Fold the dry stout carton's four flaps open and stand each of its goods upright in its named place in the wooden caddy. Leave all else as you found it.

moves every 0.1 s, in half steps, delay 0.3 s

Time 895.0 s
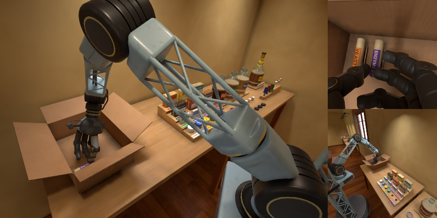C533 R416650386486588454428522565006t500465676i530508677m500494665r470474631e474511347

R505530491500502500500r500500497
R505532493r500500497
R504526499r500500497
R504514503
R509508505r500500498
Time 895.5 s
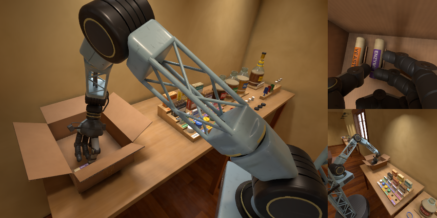C533 R417653385485588454428522566006t500465676i530508677m500494665r470474626e473512348

R520508515t500502500m500502503r500500498
R531508523t500504499m500502502r500500497
R536506528t500505499
R534504527t500507499r500501498
R522496517t500508498r500501498
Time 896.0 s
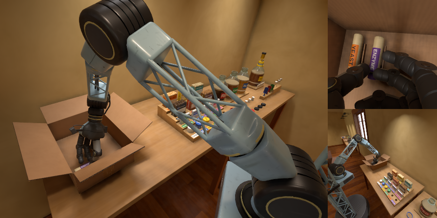C533 R418656386485588454428522566006t500464676i530508677m500493664r470474623e473514349

R511488510
R500484510
R496484514t500496501m500499500e499500496
R496490512
hold
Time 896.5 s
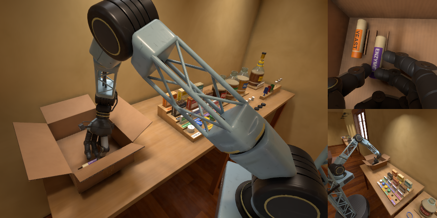C533 R425654391485588454428522566002t500470675i530508677m500495666r470475619e476512353

R500500500
hold
hold
hold
Rt500488501
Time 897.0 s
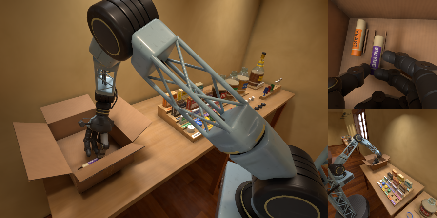C533 R424653393485588454428522566006t500466676i530508677m500495666r470475619e476512352

hold
Rt500488501
Rt500490500
Rt500491499
Rt500493499
hold
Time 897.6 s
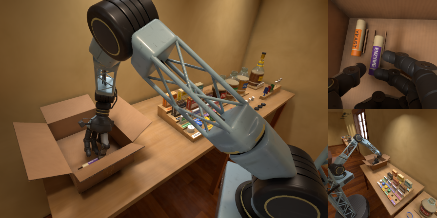C533 R424653393485588454428522566018t500454677i530508677m500495666r470475619e476512352

hold
hold
R496510499500502500500
R494522499
R496528499
R498526500
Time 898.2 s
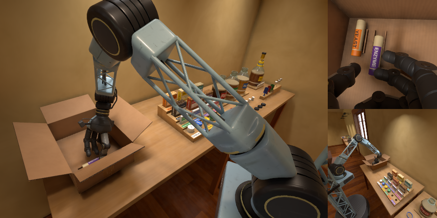C533 R424653393485588454428522566026t500446676i530508677m500495666r470475619e475513352

R500524500
R500520500
R500512500
hold
R502504498i500502501
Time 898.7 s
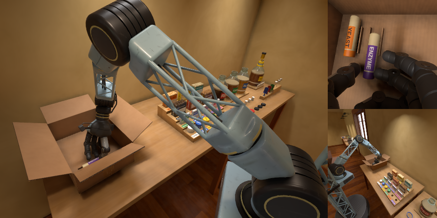C533 R423660393485588454429522567026t500446676i530508677m500495666r470475619e473517354

Ri500503502
Ri500505502
R502500498i500506502m500500499
R502496498
R500496500i500505502m500500499
Ri500504502m500500501
Ri500503501m500500501
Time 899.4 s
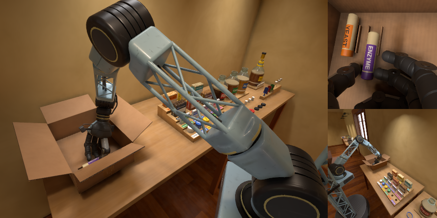C533 R423660393484588454429522567025t500446676i530508676m500494665r470475619e474517355

Ri500504502
Rt500512500m500497497
Ri500505502
Rt500511500
Rt500512499m500497497
Rt500513498i500505502m500495496
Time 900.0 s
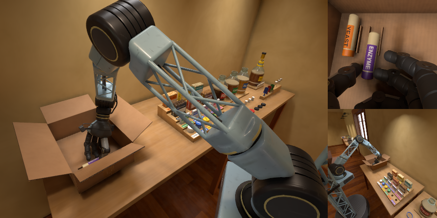C533 R423660393485588454429522567019t500450676i530512678m500493664r470475619e474516354

Rt500513498m500494495
Rt500513498i500505502
Rt500513498m500493495
Rt500513498
hold
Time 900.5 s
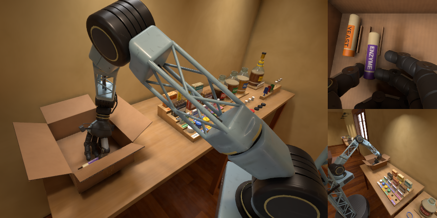C533 R423659393485588454429522567017t500456676i530513678m500495664r470475619e474516354

hold
R496482499503500496500
R492462501505500493500
R480444499512500486500t500503500
R470440497520500477500t500504499e479486422
R462438494525498471500t500506499
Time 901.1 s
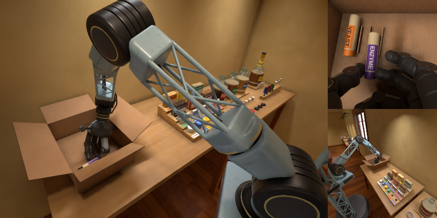C533 R423657393486588455429523567016t500457676i530516680m500497665r470475619e474514352

R460438494525498469500t500510498
R462436498525498467500t500512498
R460438496525498467500t500513498
R460440494523498469500
R465446493520500475500
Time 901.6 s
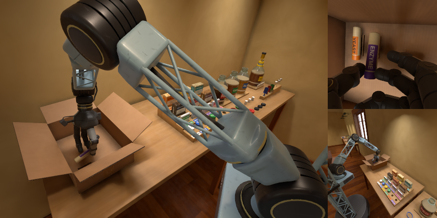C533 R415641392507596472434525571017t500456676i530517680m500496665r470475619e468513332

R465460489513500484500e481524467
R465472478503498494500e489516482
R465478475495498503500e499502494
R468480473493500509500
R470482473490500511500
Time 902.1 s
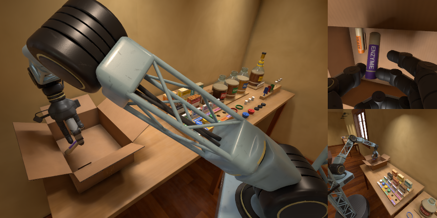C533 R407628391526596488439526575016t500458676i530517680m500498665r470475619e463518323

R473484476490500511500
R482484485493500509500
R491478493495502507500
R506466503495502503500
R514454512
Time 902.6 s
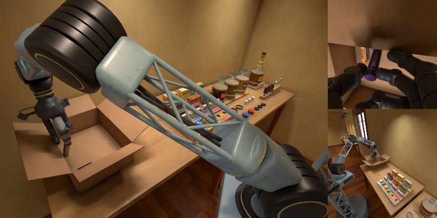C533 R398623383520596482437527572016t500459676i530517680m500498665r470475619e465516323

R516450515
R511458510
R505476505
R502490502
hold
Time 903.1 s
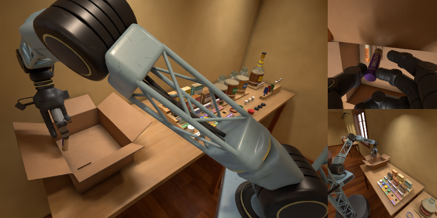C533 R399614385518596480437527572016t500459676i530517680m500498665r470475619e468511324

hold
R500478500500498500500
R504450503e511484494
R517420509502494500500e523470493
R534404517502490500500e537456497
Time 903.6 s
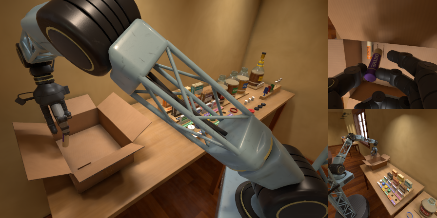C533 R400610385518596480437527572016t500459676i530517680m500498665r470475619e469510325

R566408534500486502500e550442502
R594428549500482502500
R612462560500480502500
R620490563502480502500
R624510563502480502500
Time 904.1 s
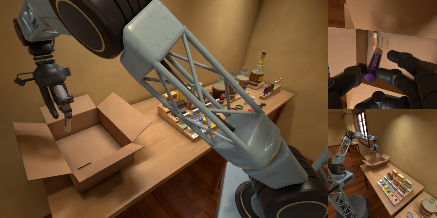C533 R408591389518597482431525568016t500459676i530517680m500498665r470475619e477500324

R624518563502480502500e547464513
R622524563502480500500
R622524565502482500500
R624524565502480502500
R624524563502480502500
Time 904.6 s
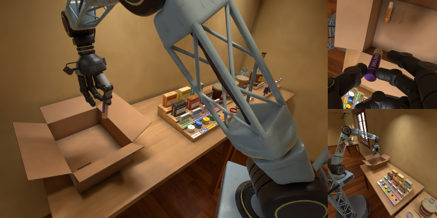C533 R439588406517597486419522554016t500459676i530517680m500498665r470475619e493486327

R622524563502480502500e539482526
R622522563504482503500e534486527
R622522563504482503500
R622522563502480502500
R622524565502480502500
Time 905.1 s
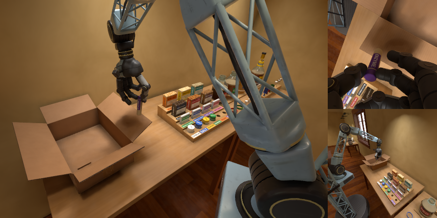C533 R475595425517598491409519538016t500459676i530517680m500498665r470475619e506479336

R622524565502482502500
R622522563504482501500
R622522563504480503500e528502545
R620524563504480503500
R622524563502480502500
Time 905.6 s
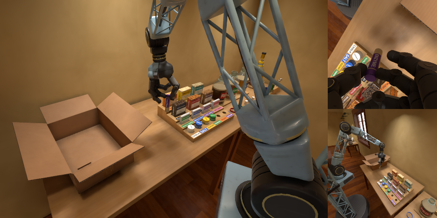C533 R504601441515599494404516523016t500459676i530517680m500498665r470475619e514477345

R622522563502482502500
R622522563504482503500
R620524563504480503500
R620524563502480502500e543520565
R622522563502482502500e547524566
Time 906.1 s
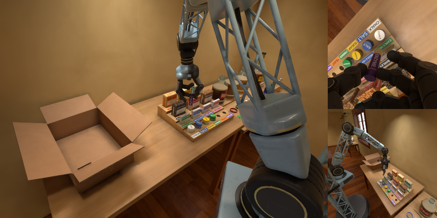C533 R536607458513599498401513506016t500459676i530517680m500498665r470475619e524479360

R620524563504482503500e555526565
R618526560503482505500e559528566
R614528560503482505500
R609536557504482503500
R599546552504482503500
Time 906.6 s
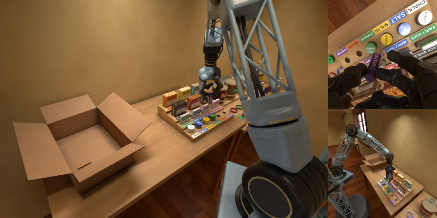C533 R569614475511599502401511488016t500459676i530517680m500498665r470475619e537485378

R582558543502486502500
R564566534502488502500
R537560520502492500500
R515546508e507524523
R500526500e497512510
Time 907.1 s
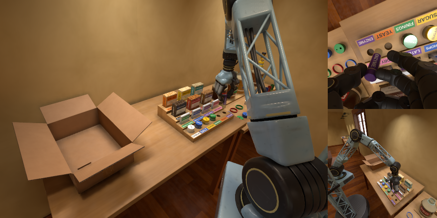C533 R598627490507600504404507472016t500459676i530517680m500498665r470475619e556498399

Re496502501
R500500500502500500500
R498498500
R498500500502498500500
R498498498508498501500
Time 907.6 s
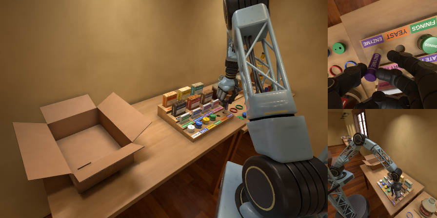C533 R602635492506600505405508469016t500459676i530517680m500498665r470475619e557501402

R503498496516498502500
R503496494524498504500
R503496494528498504500
R503496496524498504500
R503498496518500503500
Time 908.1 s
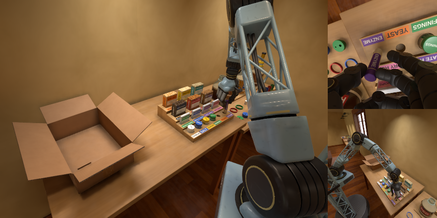C533 R602635492505599511405508469016t500459676i530517680m500498665r470475619e559498400

R500500498
hold
hold
hold
R501504496502498502500
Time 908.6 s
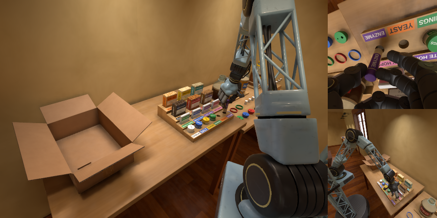C533 R602635492503596529405512470016t500459676i530517680m500498665r470475619e566491393

R501508494504498503500
R503510496
R498512502
R497516506
R501516506
